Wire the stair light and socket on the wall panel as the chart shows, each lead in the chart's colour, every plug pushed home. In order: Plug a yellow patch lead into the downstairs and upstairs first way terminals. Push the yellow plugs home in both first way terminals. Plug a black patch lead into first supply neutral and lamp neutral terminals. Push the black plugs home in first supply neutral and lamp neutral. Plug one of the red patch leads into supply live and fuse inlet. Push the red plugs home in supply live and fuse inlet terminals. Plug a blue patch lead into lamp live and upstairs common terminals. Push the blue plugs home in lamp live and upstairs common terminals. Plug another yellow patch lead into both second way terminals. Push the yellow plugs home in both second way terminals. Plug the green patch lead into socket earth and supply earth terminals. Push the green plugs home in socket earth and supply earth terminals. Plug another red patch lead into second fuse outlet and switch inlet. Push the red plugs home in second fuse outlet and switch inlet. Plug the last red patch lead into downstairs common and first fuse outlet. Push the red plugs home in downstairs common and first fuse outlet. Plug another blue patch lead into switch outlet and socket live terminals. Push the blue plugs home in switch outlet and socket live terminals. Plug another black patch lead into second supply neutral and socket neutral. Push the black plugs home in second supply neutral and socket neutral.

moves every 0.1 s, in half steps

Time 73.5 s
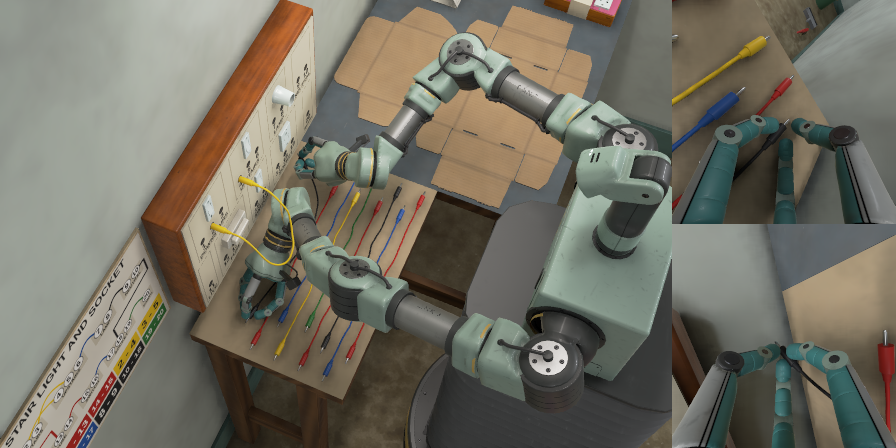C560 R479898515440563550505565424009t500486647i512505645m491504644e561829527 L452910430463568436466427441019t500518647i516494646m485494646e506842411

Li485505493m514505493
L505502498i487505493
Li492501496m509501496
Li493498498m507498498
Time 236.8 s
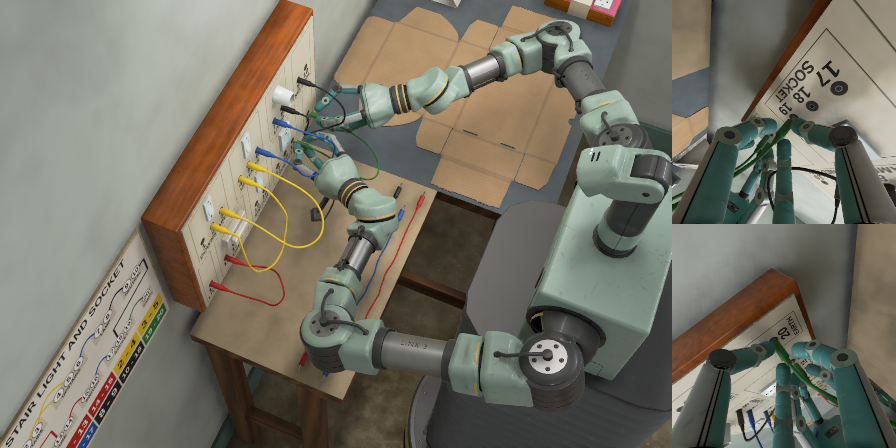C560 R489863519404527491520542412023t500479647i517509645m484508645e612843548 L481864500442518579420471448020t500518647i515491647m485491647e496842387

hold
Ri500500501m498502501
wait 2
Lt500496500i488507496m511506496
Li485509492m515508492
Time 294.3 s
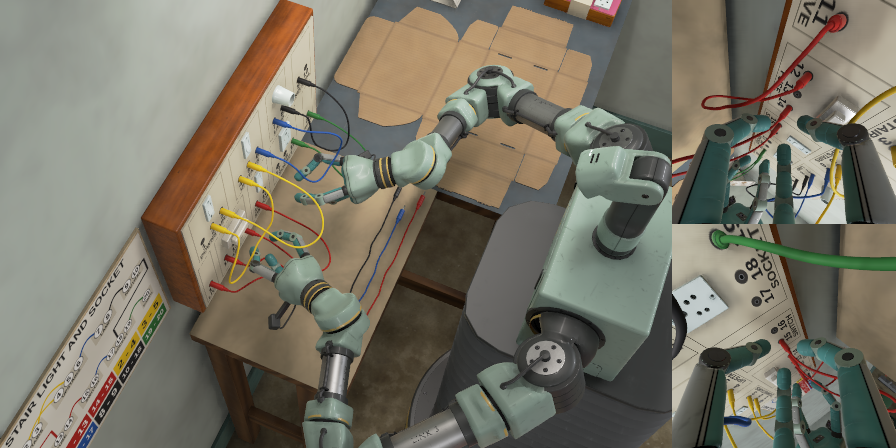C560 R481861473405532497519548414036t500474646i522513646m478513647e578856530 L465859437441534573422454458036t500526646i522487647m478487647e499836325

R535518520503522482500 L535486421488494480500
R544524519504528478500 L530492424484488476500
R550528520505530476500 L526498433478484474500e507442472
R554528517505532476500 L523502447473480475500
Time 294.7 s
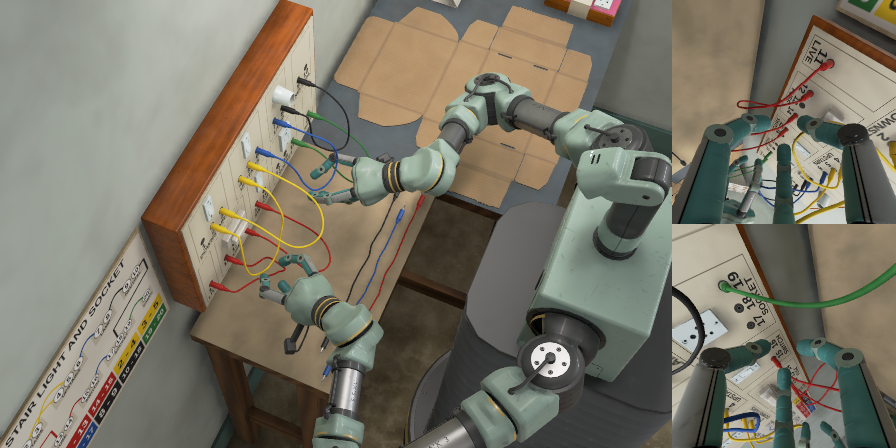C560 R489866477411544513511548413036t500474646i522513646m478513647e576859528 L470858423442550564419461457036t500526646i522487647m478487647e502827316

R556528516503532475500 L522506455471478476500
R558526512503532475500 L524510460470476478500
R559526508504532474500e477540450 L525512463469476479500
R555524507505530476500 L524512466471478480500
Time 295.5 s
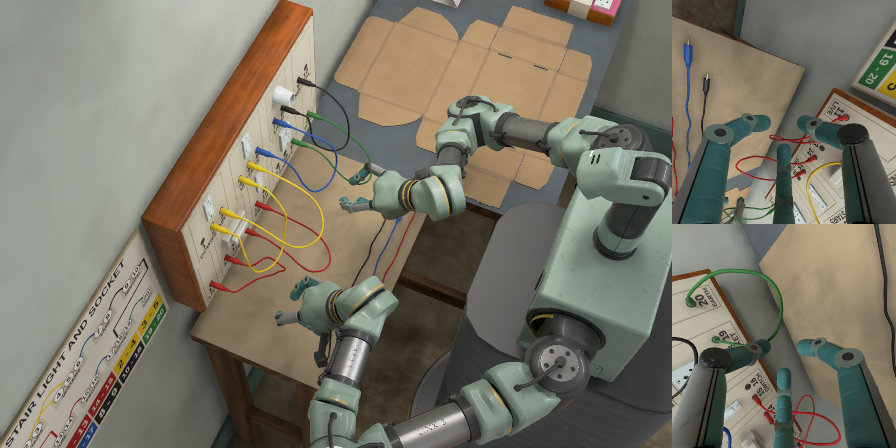C560 R506875479434563541496551414036t500474646i522513646m478513647e568863517 L478864410445579528422464448036t500526646i523487647m478487647e497813324

R536512516503522486500e445350541 L517510485482488491500
R544516513503524482500e447366514 L521516480480484492500
R552518505502526479500e444372489 L529522475476478490500
R556520505503530475500e444380472 L536530469471474493500
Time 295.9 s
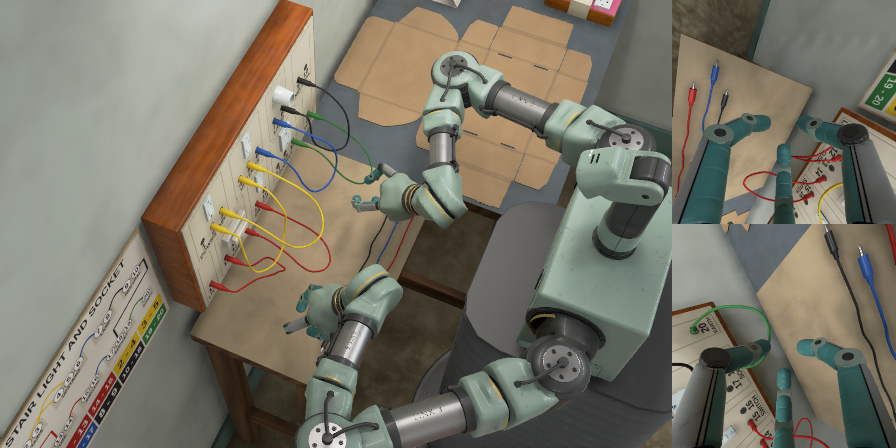C560 R514879482448568551489554417036t500474646i522513646m478513647e557835521 L481869405448584512426462444036t500526646i523487647m478487647e495809330

R560524506504532474500e452398464 L539534466470470495500
R560526506504532474500e460424459 L542538465470468499500
R560526506504532474500e468444462 L542540465471468502500
R557526507503532475500e476462469 L542542465471466504500
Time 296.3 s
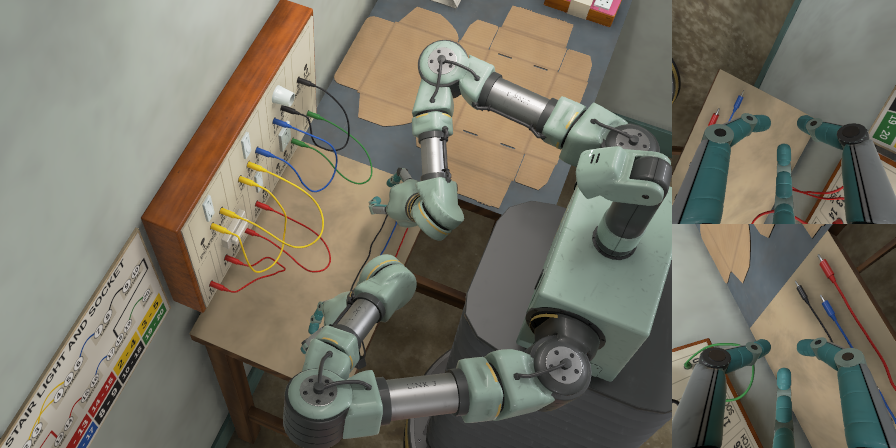C560 R525884483471573562482559421036t500474646i522513646m478513647e549819514 L488876398448585486437452439036t500526646i523487647m478487647e491803345

R557526507503532475500e482484476 L542544465473466504500
R555526509503532475500 L539544466474464505500
R557530509504532474500 L539546466477464504500
R553532512504532474500 L535548466478462502500
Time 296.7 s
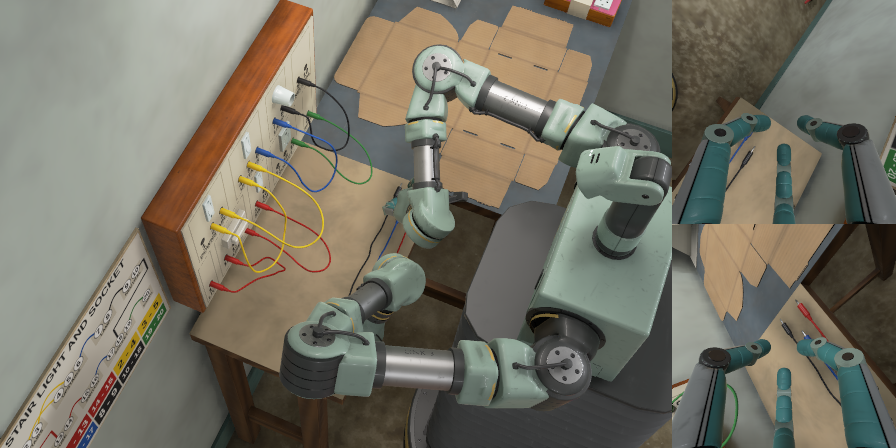C560 R536890485496574567476564427036t500474646i522513646m478513647e546816509 L495885391452579462453440435036t500526646i523487647m478487647e490801363

R550534515503532475500 L529550464478462502500
R541538522503530475500 L518552464477462499500
R533544530504528478500 L507554466480464496500
R521544534504524480500 L494552472483470495500e496556505
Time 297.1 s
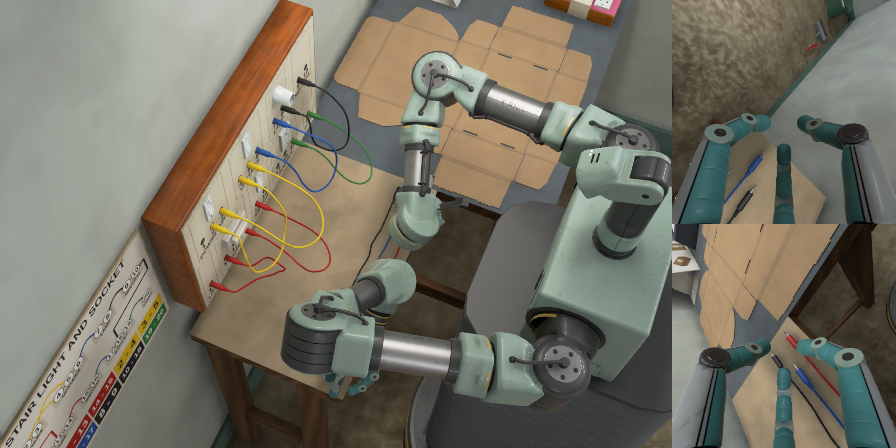C560 R543897490519571568473570434036t500474646i522513646m478513647e546821509 L498894384464573441468431435036t500526646i523487647m478487647e490807373

R512540535501520486500 L484548476487478495500e496552494
R504528527502512490500 L483536483491486496500e495542485
R502516518 L487520490e498524493
R501508509501502498500 L495508496498498499500
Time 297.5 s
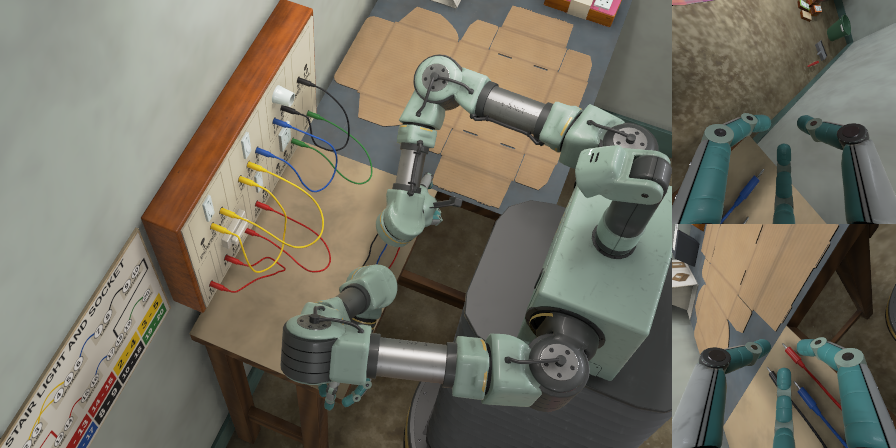C560 R544903494529569567473572437036t500474646i522513646m478513647e548826512 L495901381471570434472428436036t500526646i523487647m478487647e489814372

hold
L502496501500500500500
hold
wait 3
R502500501497500503500t500505500i496498500m505497500
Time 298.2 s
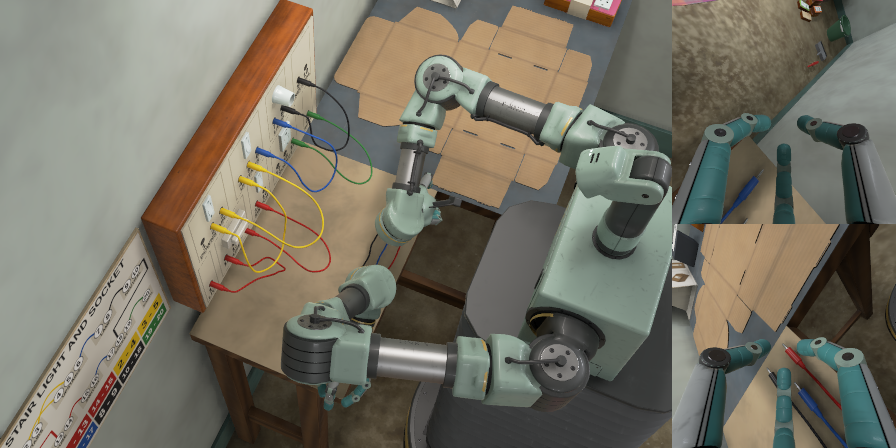C560 R544903495529569566472572437036t500474646i522513646m478513647e549827512 L495901381471570434472428436036t500526646i523487647m478487647e489814372

R501506503491500505500
R502514507484498507500t500505500e537536542
R501518509479498509500t500504500i496498500m503498500e549546551
R502520512477498510500t500505498i494496498m507496497e554546554
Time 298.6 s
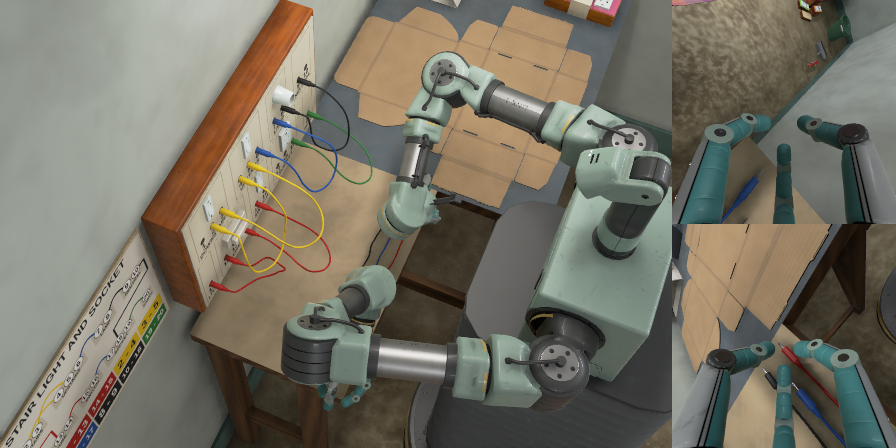C560 R544906496526575560470566431025t500480646i518511646m483510647e554831518 L495901381471570434472428436036t500526646i523487647m478487647e489814372

R500518511479498511500t500501500i498499500m501499500
R504512506t500504499i495497498m506496498
R506506500497500503500t500508497i490494495m511494495
R511502494505500498500t500499501i501501501m498501501
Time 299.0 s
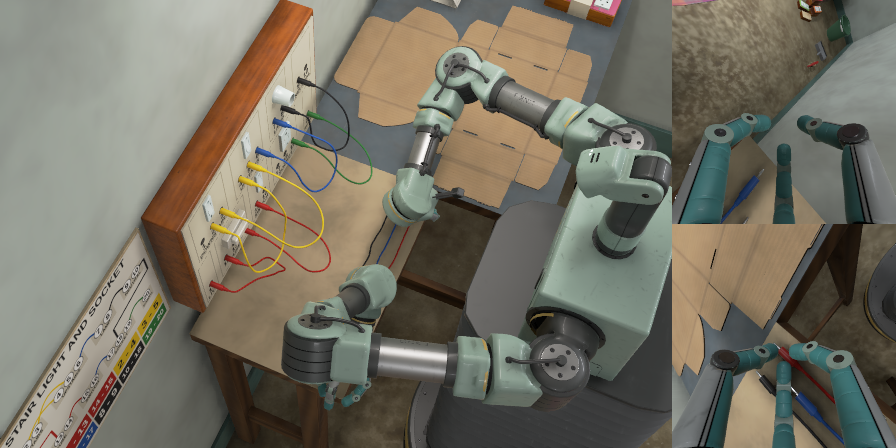C560 R544909497522582553468558425011t500486645i512507644m489506644e560836524 L495901381471570434472428436036t500526646i523487647m478487647e489814372

R514502491513500494500
R513502490518500492500i506504503m492505503
R510504491523500492500m496503501
R504506495521500491500m499501500
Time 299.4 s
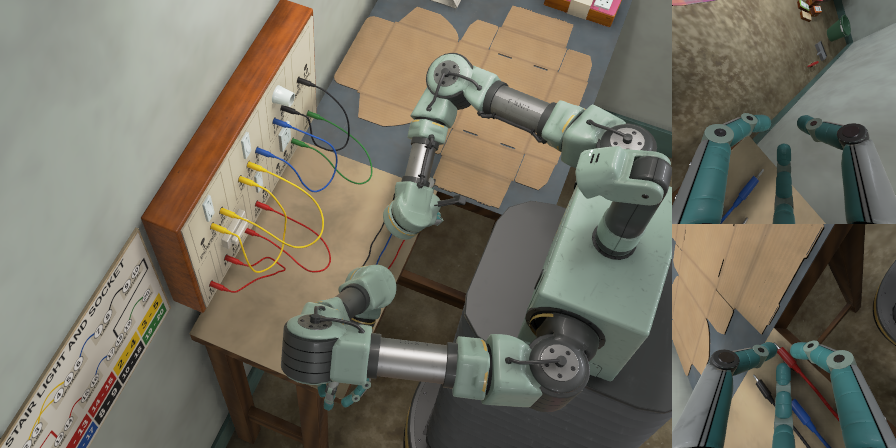C560 R546909496525575561470566431020t500482647i515509646m484508646e554834518 L495901381471570434472428436036t500526646i523487647m478487647e489814372

R501506496516500493500
Rm500502501 L503498499
R503502499503500499500m500504502
R504500501
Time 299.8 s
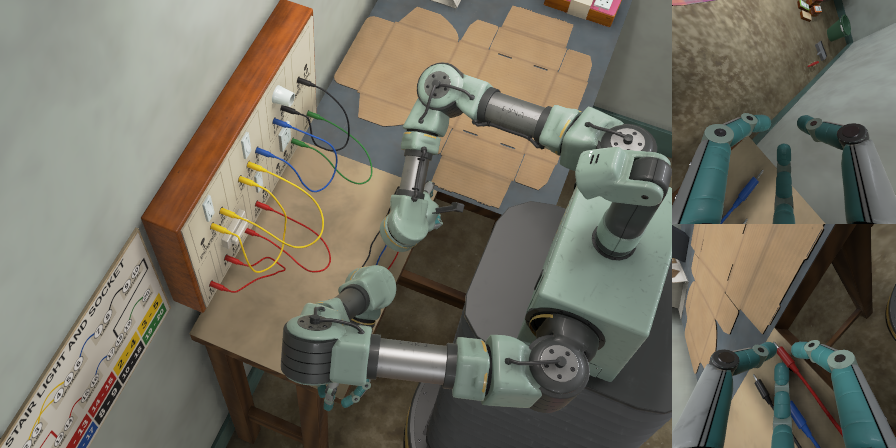C560 R545910495527570566472572436020t500482647i516509646m484506646e550834513 L495901381471570434472428436036t500526646i523487647m478487647e489814372

Rm500506502
hold
Rt500505500i493496501m501503501
Ri485492492m502502501
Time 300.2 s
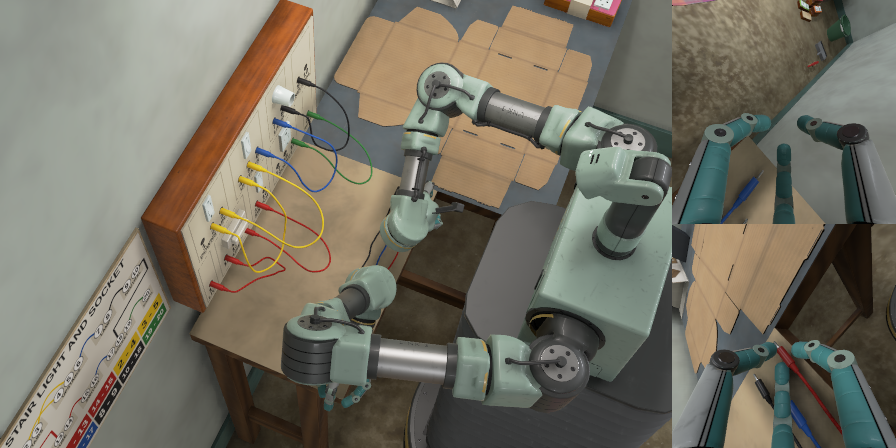C560 R545910495527570566472572436019t500483647i515509647m485506646e550834513 L495901381471570434472428436036t500526646i523487647m478487647e489814372

Ri485492492m516494492
Ri485493492m515495492
Rm510497495
Ri486495494m505501499
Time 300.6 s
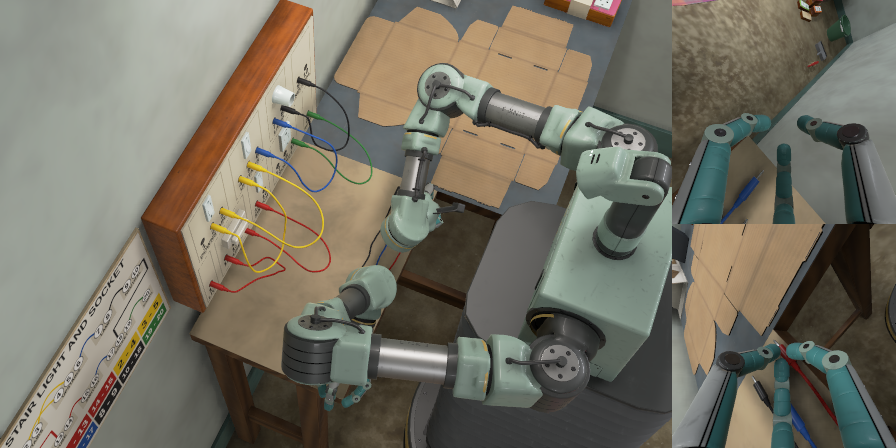C560 R546910495528570566473572436008t500486647i512505646m491502643e550834513 L495901381471570434472428436036t500526646i523487647m478487647e489814372

Ri486496493m504502499
R499498502502500501500m504502499
Ri487496493m505502499
Ri487495493
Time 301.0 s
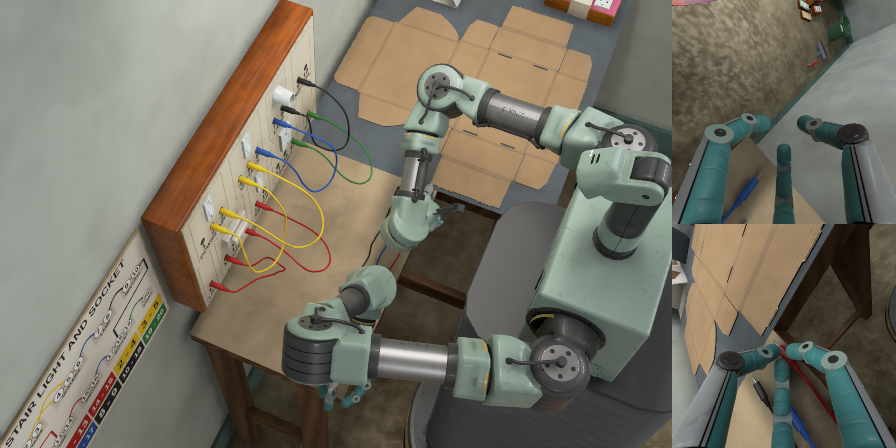C560 R546910495528569566473572436008t500487647i512504646m491502644e550834513 L495901381471570434472428436036t500526646i523487647m478487647e489814372

hold
Ri486495493m505503499
Ri486495492
Ri486494492m504503499
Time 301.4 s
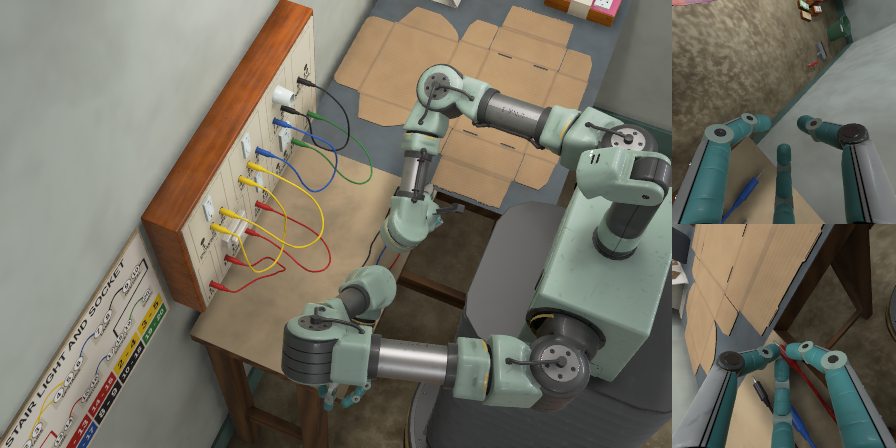C560 R546910495528569566473572436008t500487647i512504646m491502644e550834513 L495901381471570434472428436036t500526646i523487647m478487647e489814372

R499496504
R499490502m504504500
R501484498i490498495m506502498
R500476496499496502500i492501497m508499497
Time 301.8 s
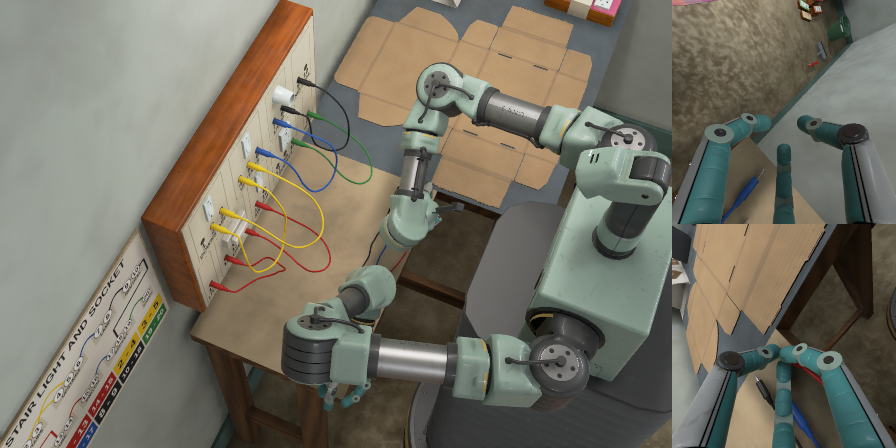C560 R546909495528569567473572436003t500486647i504499641m491506645e550833513 L495901381471570434472428436036t500526646i523487647m478487647e489814372

R495472496500490506500i495500498m512492492
R489474500500482511500e503488508 L503498503
R486480503500474515500e509496514 L505498509
R481486505500468517500e513506516 L512498520
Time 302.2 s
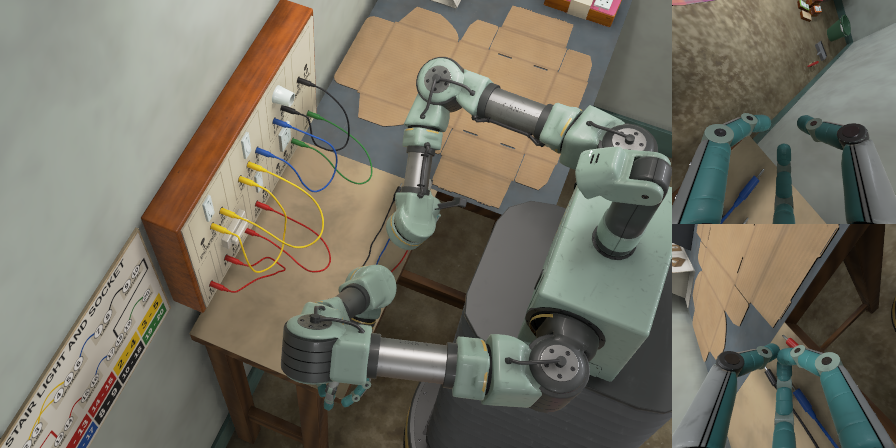C560 R543905495517571569475571434001t500486647i503498641m494504643e550830514 L495901381471570434472428436036t500526646i523487647m478487647e489814372

R481490505500464522500 L515500532
R479490505500462522500 L522500543
R478488500502462522500 L524502553
R478488496500462522500e507496509 L527502556
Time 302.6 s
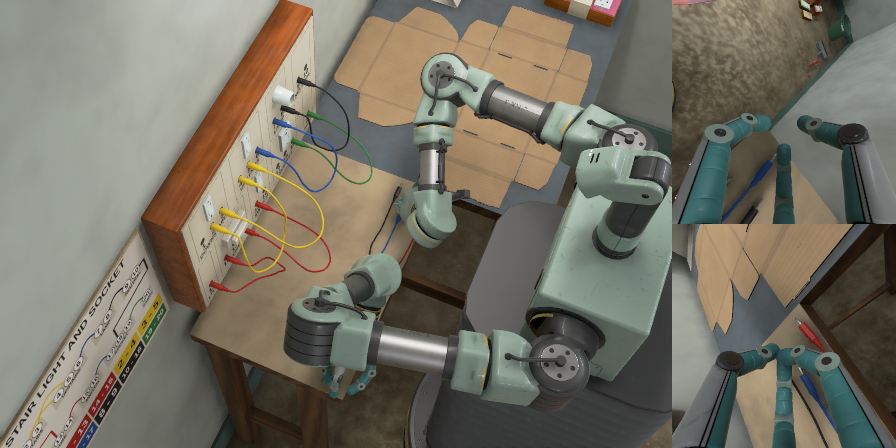C560 R538903496492571570482568429001t500486647i503498641m494504643e552830517 L498901388471570434472428436036t500526646i523487647m478487647e490814381

R480486492500464522500e508498512 L527502556
R481482488500462522500e512504513 L527502556
R482482485500462522500e518516515 L527502556
R485480483500464522500e519518516 L526502555
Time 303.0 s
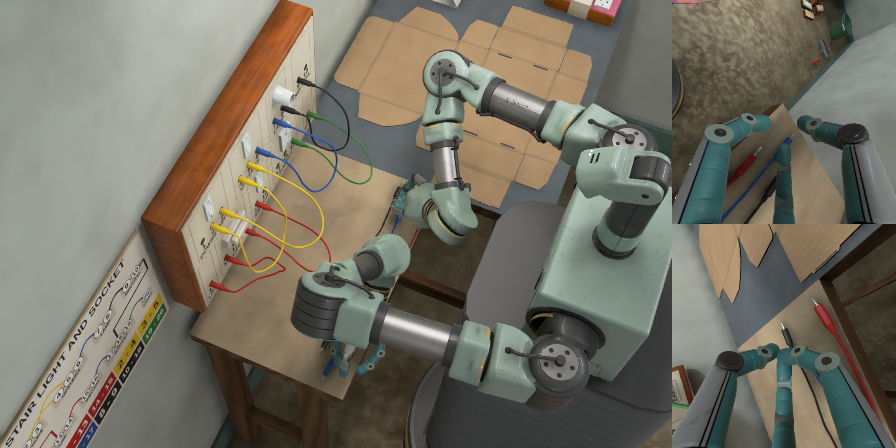C560 R534901494466568565491566425001t500486647i503498641m494504643e553830518 L503902399471570434472428436036t500526646i523487647m478487647e493816392

R486480482501468520500e521522519 L524500553
R489482485502474518500e521522519 L521500545
R492486486501480513500e518520515 L518500535
R497492490502488507500e512512513 L511500521
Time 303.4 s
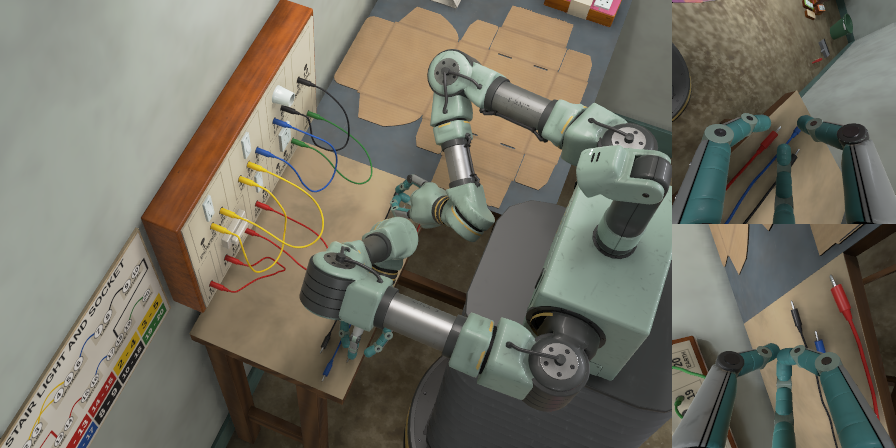C560 R530898491448563557496565424001t500486647i503498641m494504643e556833521 L507903408471570434472428436036t500526646i523487647m478487647e496816400

R500496494501494503500e508508507 L507500509
R501496496
hold
L501498498
hold
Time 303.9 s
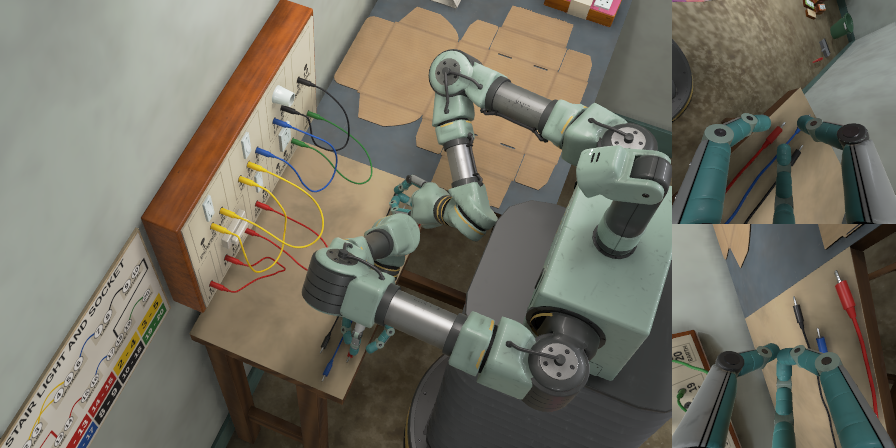C560 R530898491446563556498566425001t500486647i503498641m494504643e557833521 L507903409471570434472428436036t500526646i523487647m478487647e497817402

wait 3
R502496494 L501498496
R503496493 L500498496
hold
hold
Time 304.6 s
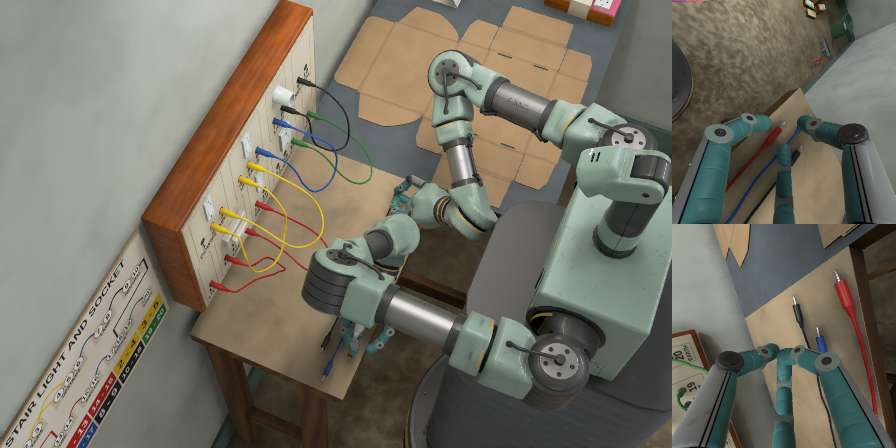C560 R530898491446563556498566425001t500486647i503498641m494504643e556833521 L507903409471570434472428436036t500526646i523487647m478487647e497817402

hold
hold
L500502500504498500500t500495500i496502500m505503500
L498506499510498497500
L494514498517498494500i496502500m505503500
